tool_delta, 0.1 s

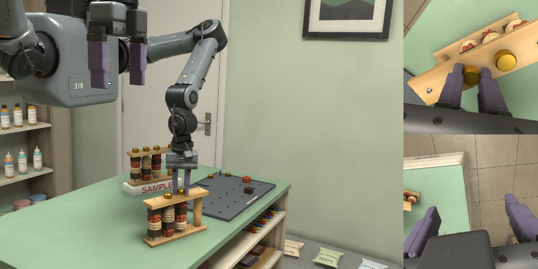R -139 48 674, 0 100 0, -43 0 -90, 94. L -49 413 1145, 0 100 0, -100 0 -6, 25. Base. Camera 563, 1 20 98, 100 -4 0

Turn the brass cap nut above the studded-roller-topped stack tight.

R500500500 L500500500500500554475 B500500500
